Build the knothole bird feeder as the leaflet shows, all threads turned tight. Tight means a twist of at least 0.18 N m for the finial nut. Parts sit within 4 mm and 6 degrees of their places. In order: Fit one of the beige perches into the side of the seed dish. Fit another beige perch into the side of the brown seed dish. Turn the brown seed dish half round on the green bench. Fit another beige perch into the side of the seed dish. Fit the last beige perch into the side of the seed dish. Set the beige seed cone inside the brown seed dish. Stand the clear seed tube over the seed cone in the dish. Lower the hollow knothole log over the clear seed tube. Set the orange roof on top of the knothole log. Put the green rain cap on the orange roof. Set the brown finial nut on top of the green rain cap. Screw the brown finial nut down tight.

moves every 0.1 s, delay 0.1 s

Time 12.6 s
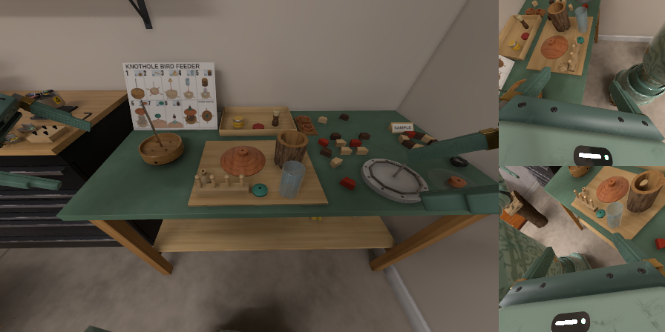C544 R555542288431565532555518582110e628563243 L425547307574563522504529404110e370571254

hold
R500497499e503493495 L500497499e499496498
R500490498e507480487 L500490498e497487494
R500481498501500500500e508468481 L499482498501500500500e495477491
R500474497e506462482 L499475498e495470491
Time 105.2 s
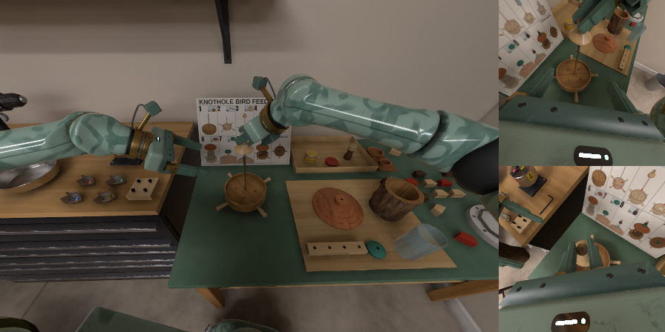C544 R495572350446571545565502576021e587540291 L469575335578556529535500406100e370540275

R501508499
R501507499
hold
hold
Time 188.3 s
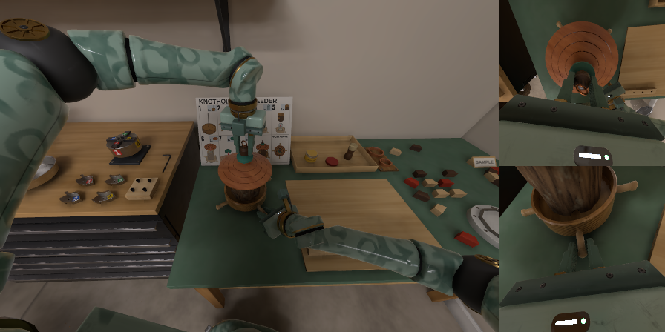C544 R511633328455564562581500558021e601586265 L497582349502600499593498463027e434515314

L500500500501559500500
L500500500501559500500
L500500500502559500500
L500500500502558500500
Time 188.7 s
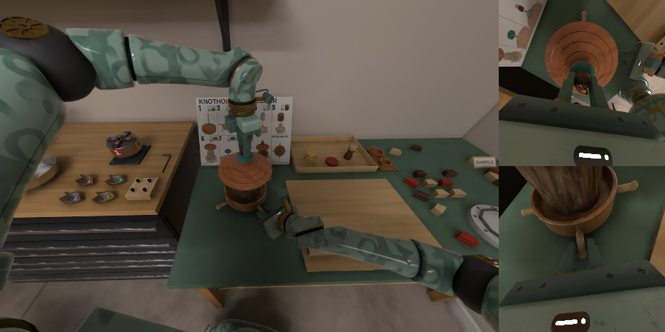C544 R511633328455564562581500558021e601586265 L496582349502600499524498403027e434514314

L500500500502559501500
L500500499501559501500
L500500499501559500500
L500500499501559500500
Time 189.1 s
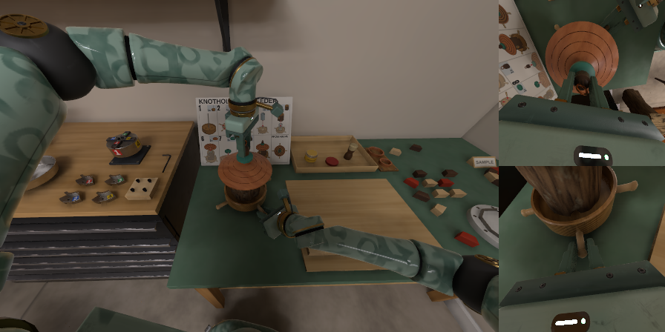C544 R511633328455564562581500558021e601586265 L496582349502600499444500417027e434514314

L500500499501559500500
L500500499501558500500
L500500499501558500500
L500500499501546500500
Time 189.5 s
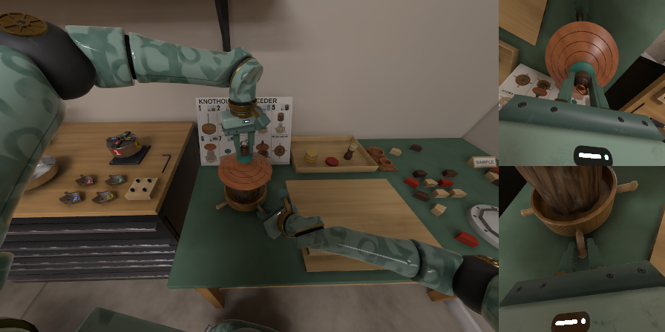C544 R511633328455564562581500558021e601586265 L496582349502600499403501477027e434514314

L500500499501525500500
hold
hold
hold
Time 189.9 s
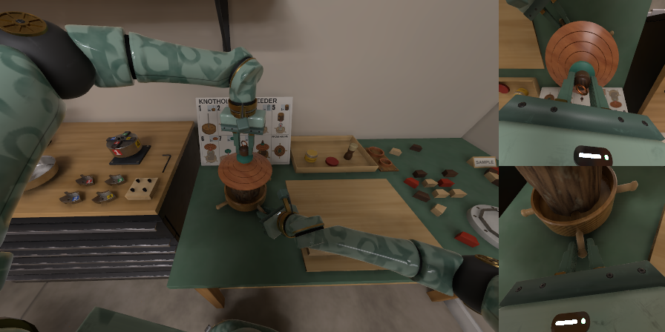C544 R511633328455564562581500558021e601586265 L497582349502600499402502520027e434514314

L500500499500499500513
hold
hold
hold
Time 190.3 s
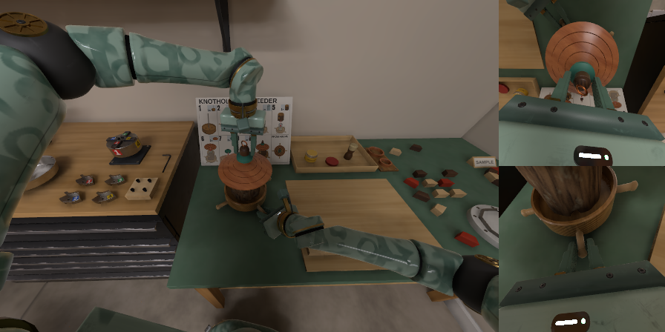C544 R511633328455564562581500558021e601586265 L497582349502600499402502519040e434514314

L500499500500488500500
L500499500500465500500
L500499500500448499500
L500499499500442499500e499497499
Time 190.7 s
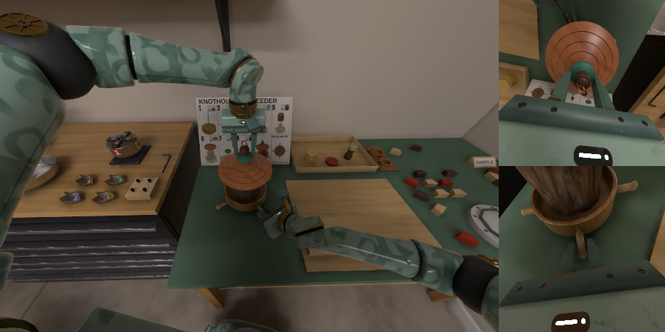C544 R511633328455564562581500558021e601586265 L497582349502600499401501487040e434514314

L500499499499441499500
L500499499499441500500
L500501500500441500500
L500500500500441500500
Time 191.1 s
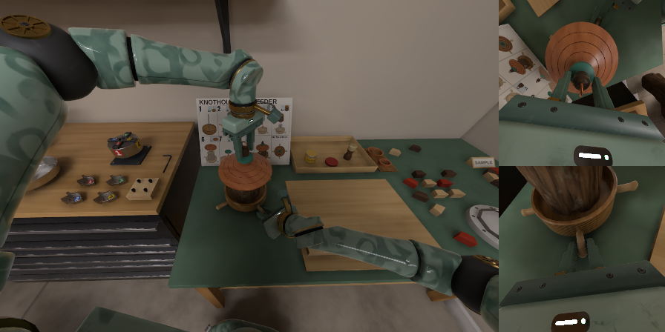C544 R512634328455564562581500558021e601586265 L497583349502600499444500417040e435514314

L500499499500441499500
L499499499500441499500
L500500500500442499500
L500500500499442499500
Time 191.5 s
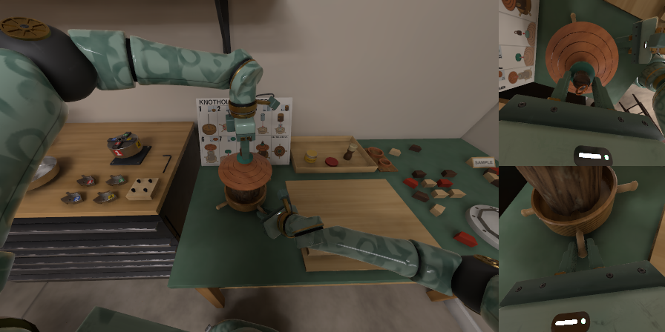C544 R512634328455564562581500558021e601587265 L497583349502600500525499403040e434515314

L500500499499441500500
L500499499500441500500
L500499499500441500500
L500499500500441499500e501499500
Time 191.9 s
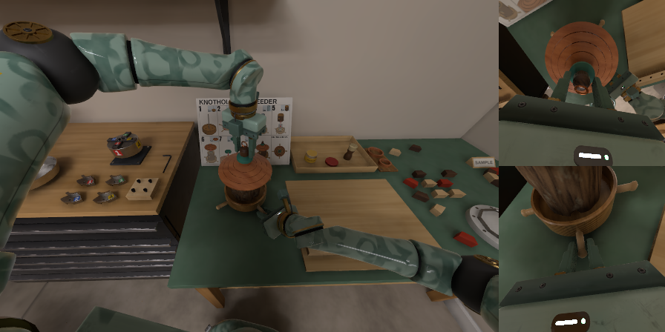C544 R512634328455564562581500558021e601586265 L497583349502600500589498454040e434516315

L500500500500441499500
L500499500499441500500
L500499499499441500500
L500500499500442499500
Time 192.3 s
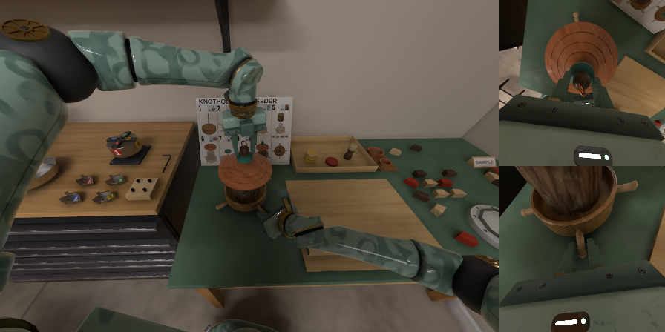C544 R511633328455564562581500558021e601586265 L497582349502600499593499537040e434515314

L500500499500442499500
L499499500499441499500
L499499499499441500500
L500500499499441500500
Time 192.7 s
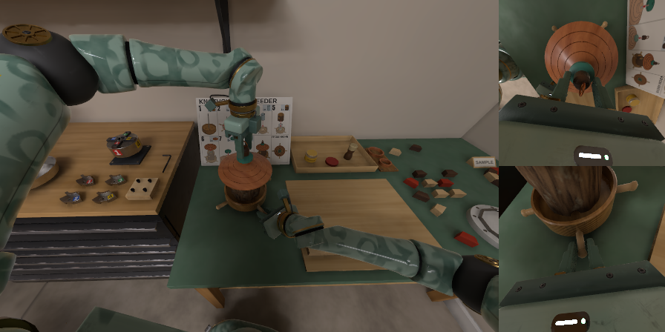C544 R512633328455564562581500558021e601586265 L497582349502600500535500594040e433516315

L501500499500441500500
L500500500500441499500
L500499500500454499500
L499499500499476500500e501497499
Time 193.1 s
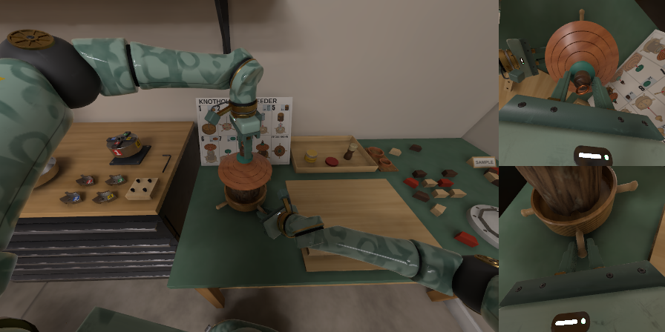C544 R511633328455564562581500558021e601586265 L497582349502600500449501586040e433518315

L500499499499493500460
hold
hold
hold
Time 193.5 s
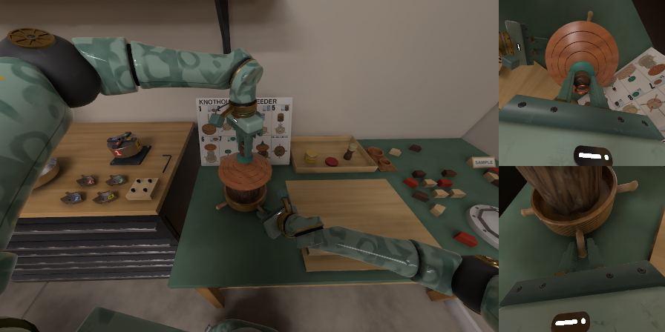C544 R511634328455564562581500558021e601586265 L497582349502600499443502582027e433517315

L500500499501513500500
L500500499501536500500
L500500499501553501500
L500500499501558501500
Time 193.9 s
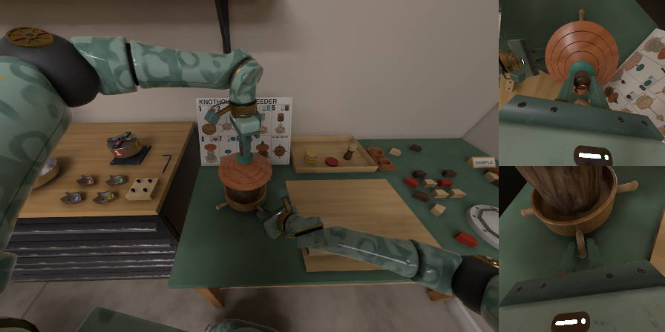C544 R511634328455564562581500558021e601586265 L497582349502600499473501596027e433517315

L500500499501558501500
L500500500501558501500
L500500500501559500500
L500500500502559500500
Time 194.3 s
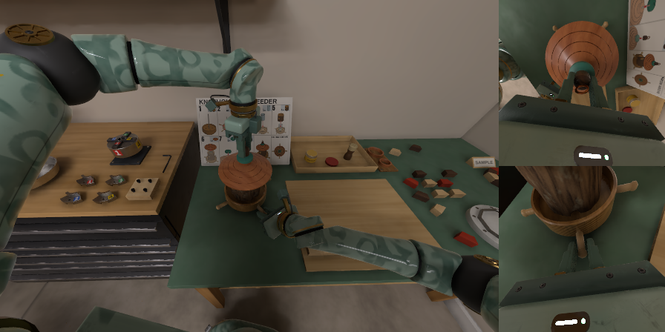C544 R512633328455564562581500558021e601586265 L497582349502600499562500578027e434516315

L500500500502559500500
L500500500501559500500
L500500500501559500500
L500500500501559500500
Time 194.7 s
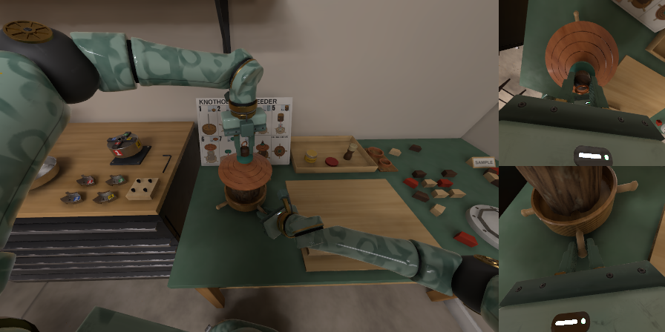C544 R512634328455564562581500558021e601586265 L497582349502600499599499516027e434516315

L500500500501559500500
L500500500501559500500
L500500500501559500500
L500500500501559500500
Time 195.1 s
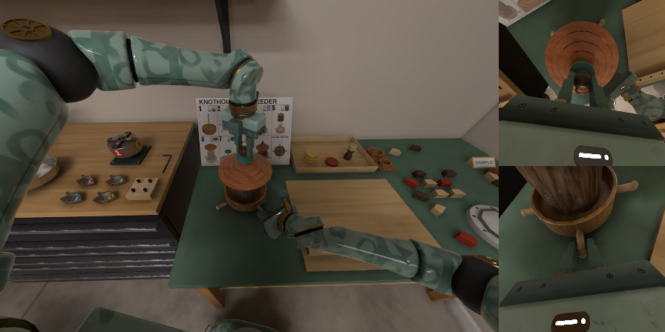C544 R512634328455564562581500558021e601586265 L497582349502600499577498436027e434515314

L500500500501559500500
L501500500501559500500
L501500500501559500500
L501500500502559500500
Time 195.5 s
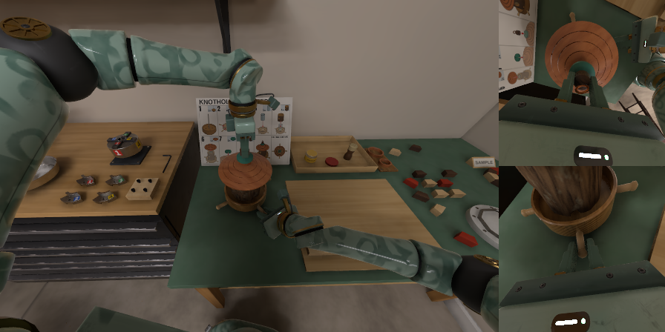C544 R512634328455564562581500558021e601586265 L497582349502600499504499400027e434515314

L501500500502559500500
L500500499501559500500
L500500499501559500500
L500500499501559500500
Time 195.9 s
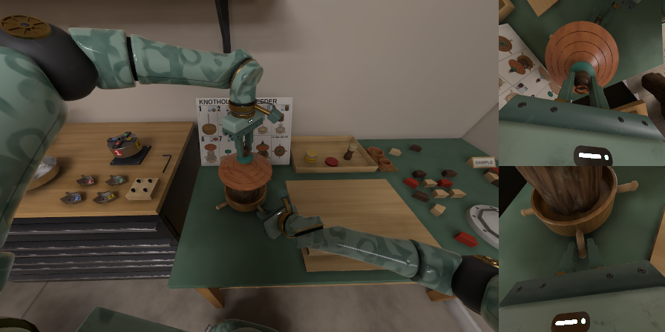C544 R511634328455564562581500558021e601586265 L496583349502600499421501439027e434514314

L500500499501559500500
L500500499501559500500
L500500499501546500500
L500500499501524500500
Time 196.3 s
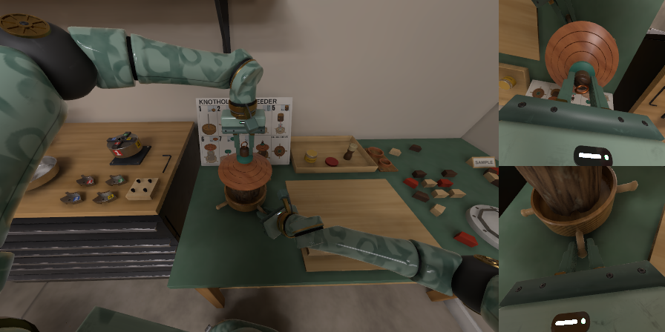C544 R511634328455564562581500558021e601586265 L497583349502600499401502513027e435514314

hold
hold
L500500499500499500513
hold
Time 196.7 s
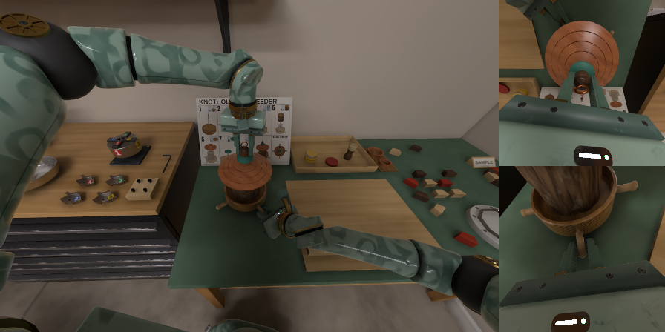C544 R512634328455564562581500558021e601586265 L497583349502600499402502519036e435514314

hold
hold
L500499500500496500500
L500499500500476500500
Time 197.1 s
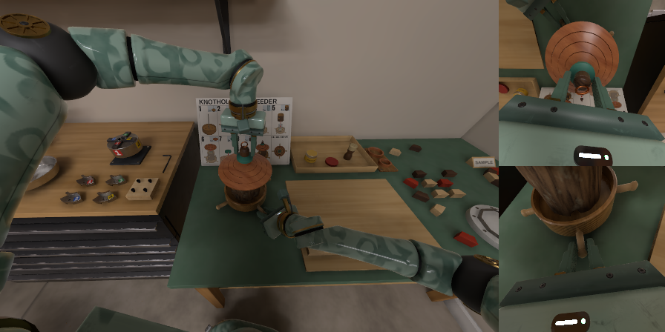C544 R511634328455564562581500558021e601586265 L497583349502600499402502518040e435514314

L500500499500454499500
L500500499500443499500
L499499499499441499500
L500499500499440500500
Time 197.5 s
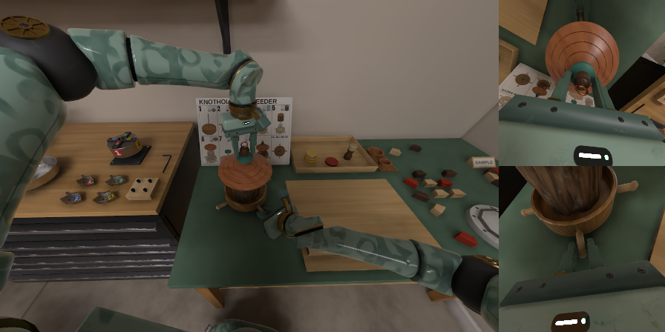C544 R512634328455564562581500558021e601586265 L497583349502600500410502456040e434514314

L500500500500441500500e502497499
L500500499500441500500
L500499499500441499500
L500499500500440499500
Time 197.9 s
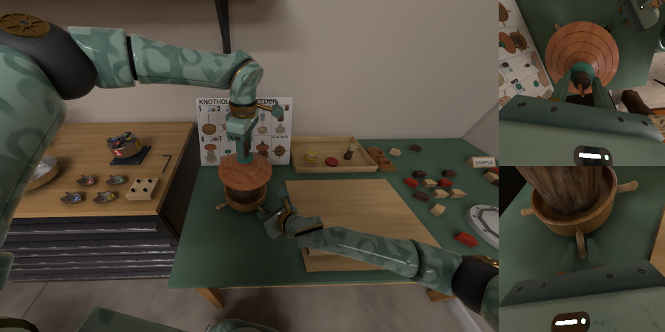C544 R511633328455564562581500558021e601586265 L497583349502600500485500401040e434514314

L500500500500440499500
L500500499499440499500
L500499499499441499500
L500499499500441500500
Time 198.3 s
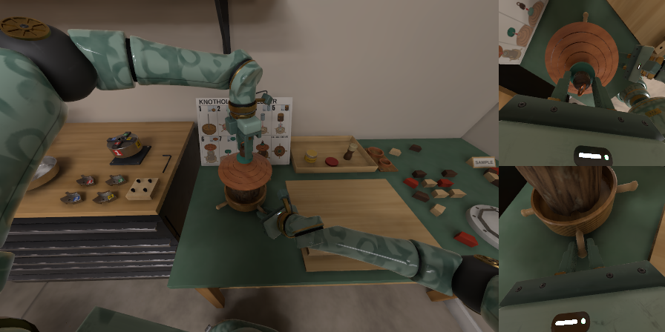C544 R511633328455564562581500558021e601586265 L497583349502600499556498417040e434515314

L500500500500440500500
L500500499499440500500
L500499500499440499500
L500499500500441499500
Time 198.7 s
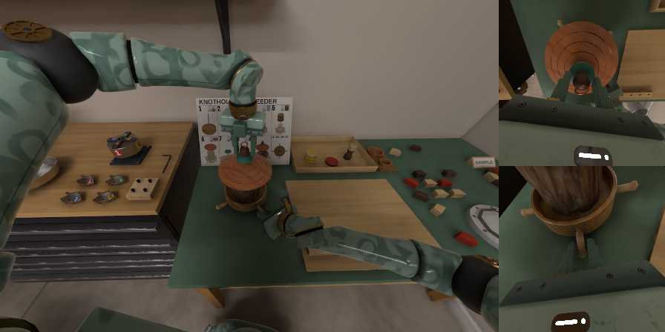C544 R511633328455564562581500558021e601586265 L497583349502600499600498499040e434516315

L500500499500441500500
L500500499499440500500
L500499499499440500500
L499499500500440499500e501498500
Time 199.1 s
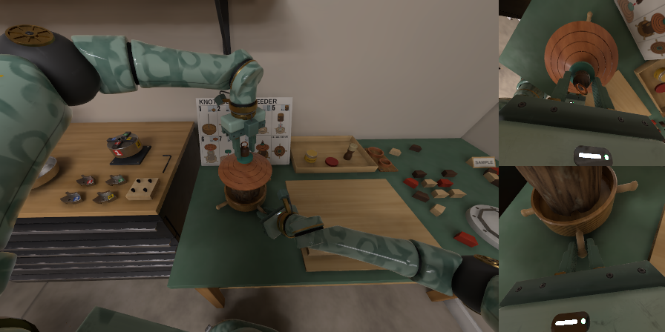C544 R511633328455564562581500558021e601586265 L497583349502600499566499575040e434517315

L499500500500444499500
L500500499500464500500
L500499499499486500460
hold
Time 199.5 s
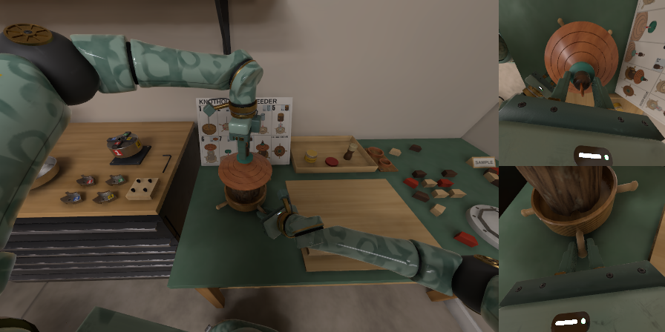C544 R511633328455564562581500558021e601586265 L497583349502600500519500598028e434516315

hold
hold
L500499499500504500500
L500499499501522500500
L500499500501542500500
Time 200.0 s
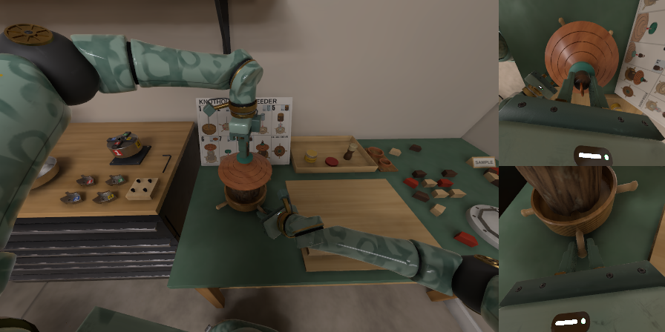C544 R511633328455564562581500558021e601586265 L497583349502600499524500597027e434516315

L500499500501553500500
L500499500501554501500
L500499500501554501500
L500499500501555500500
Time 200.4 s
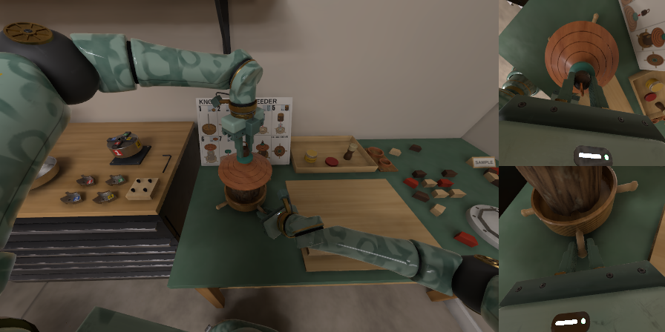C544 R512633328455564562581500558021e601586265 L497583349502600499583499556027e434516315

L500499500501555500500
L500499500502555500500
L500499500502555500500
L500499500501555500500
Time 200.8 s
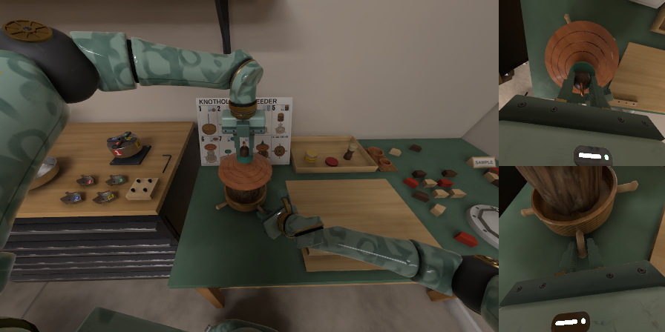C544 R512633328455564562581500558021e601586265 L497583349502600499598498480027e434515314

L500499500501554500500
L500499500501555500500
L500499500501555500500
L500499500501555500500
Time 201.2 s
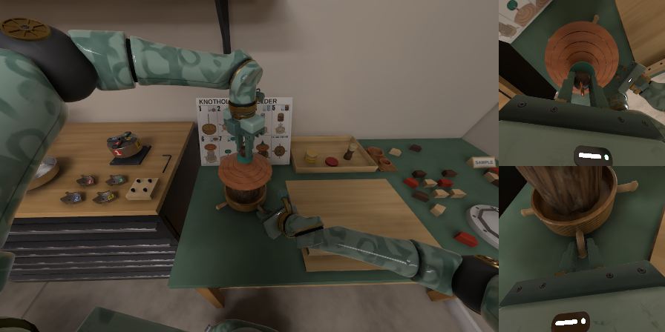C544 R512633328455564562581500558021e601586265 L497583349502600499555498417027e434515314

L500499500501555500500
L500499500501554500500
L500499500502555500500
L500499499502555500500
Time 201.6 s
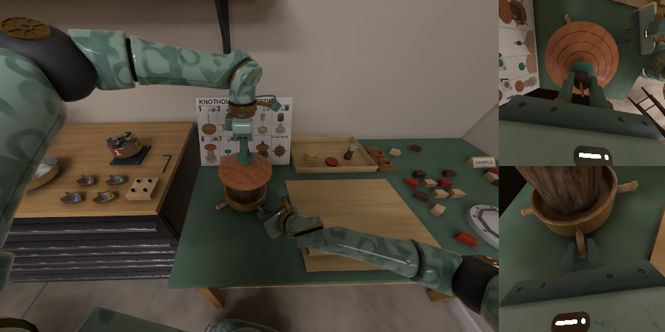C544 R511633328455564562581500558021e601586265 L497583349502600499481499402027e434515314

L500499499501556501500
R501499500500500500500 L500499499501556501500
R501499501 L500499499501556500500
L500499499500552500500
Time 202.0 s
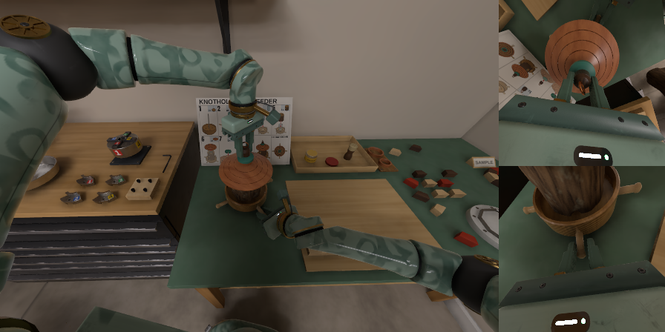C544 R511633327455564562581500559021e601586265 L497583349502600500423501436030e435514314

L500499498500534501500
L500499498500514500500
L499499499
hold
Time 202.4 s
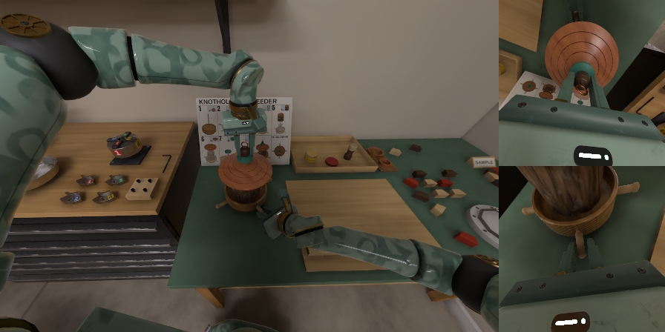C544 R511633328455564562581500559021e601586265 L497583349502600499402502480027e435514314

hold
R501500500500500500519 L499499500500501500528
hold
hold
L500500499
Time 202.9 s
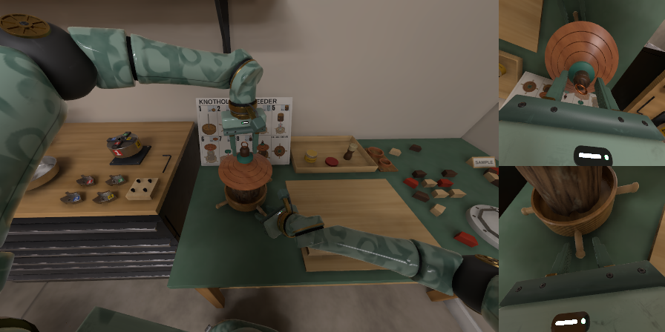C544 R512633328455564562581500559040e601586265 L497583349502600499402502481055e435514314

R502497496 L500494499
R506493490 L500483499
R512489485500500500505 L500471498
R516485485 L499464496
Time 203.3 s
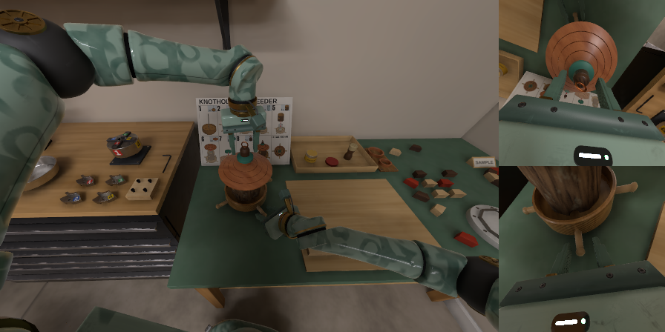C544 R513632326455564562581500559040e603586264 L497580349502600499402502481055e434512313

R519482488500500500514 L496463491500500500510
R522480493 L491467483
R521481497500500500504 L489474479500500500513
R516484499 L490482482
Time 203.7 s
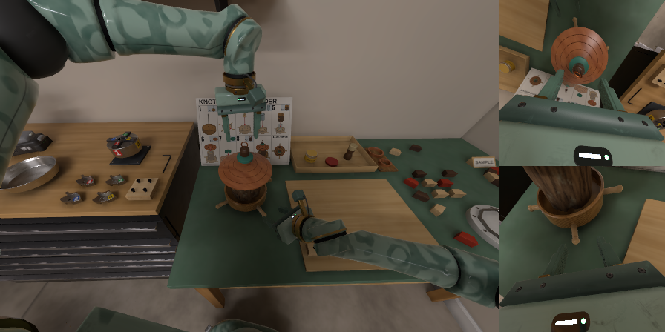C544 R521625321455564562581500558056e611581259 L495565345502600499402502481065e432505310

R510490499 L494489488
R505495500 L497495494
hold
hold
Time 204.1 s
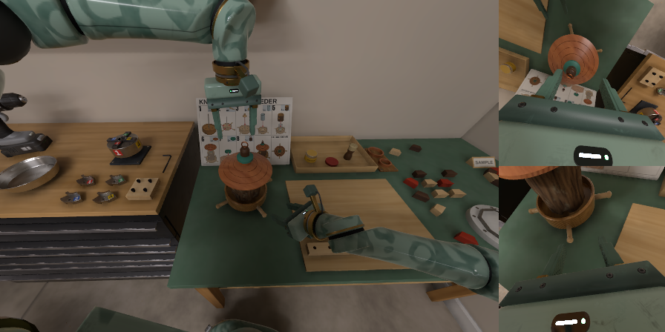C544 R526621321455564562581500558060e616576258 L492560340502600499402502481070e427501307

L500500500
hold
hold
hold
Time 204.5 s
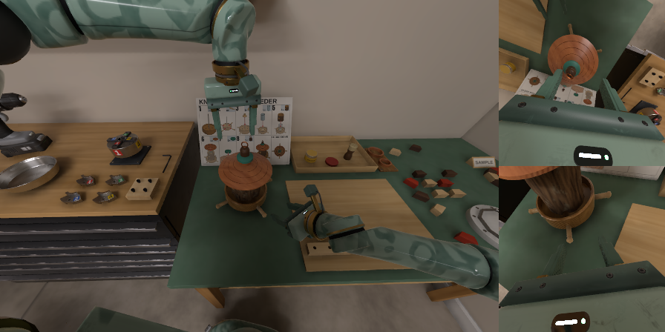C544 R526621321455564562581500558060e616576258 L492560340502600499402502481070e427501307

hold
hold
hold
hold
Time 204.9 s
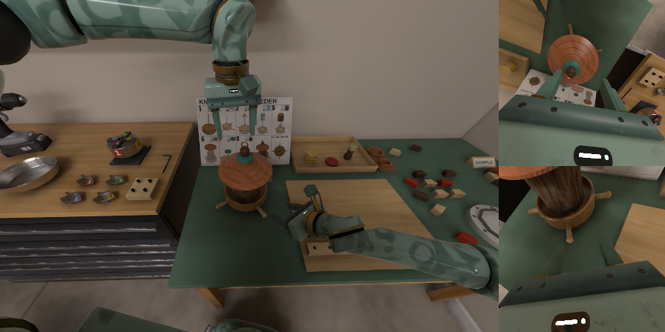C544 R526621321455564562581500558060e616576258 L492560340502600499402502481070e427501307

done
